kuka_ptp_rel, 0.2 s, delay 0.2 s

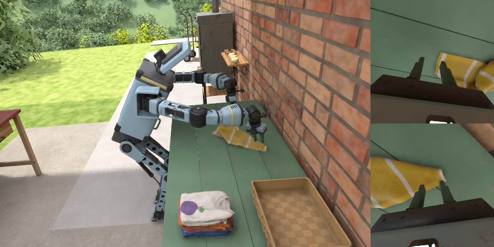R joints 111 37 -81 48 -92 74 -40, 708 -373 847, 23 14 -96, 76 -65 9, 36. L joints 114 11 -84 66 79 -90 -124, 619 56 866, 7 1 -100, 2 -100 -1, 40. Torso joints 367. Base. Camera 332 -1804 1717, -4 89 -45, 100 0 -9

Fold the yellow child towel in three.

R: PTP_REL {A1 1.52, A2 2.28, A3 -0.64, A4 10.37, A5 -0.98, A6 3.31, A7 9.07}
L: PTP_REL {A1 -0.09, A2 -1.37, A3 0.06, A4 -1.87, A5 0.10, A6 -0.09, A7 -0.49}
